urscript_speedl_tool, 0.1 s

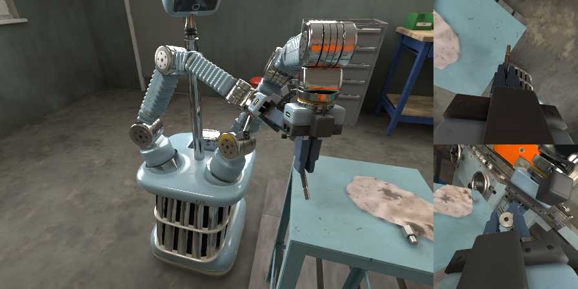R 171 255 460, 47 5 -88, -62 -69 -37, 30. L 171 293 387, -2 99 -13, -99 -4 -10, 9. Camera 1190, -1 53 85, 100 2 0

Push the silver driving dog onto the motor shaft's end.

speedl(in_tool([-0.014, 0.007, 0.000, 0.00, 0.00, 0.00]), a=5) # right
rq_move(255) # right
speedl(in_tool([0.000, 0.000, 0.000, 0.00, 0.00, 0.00]), a=5) # left
rq_move(255) # left
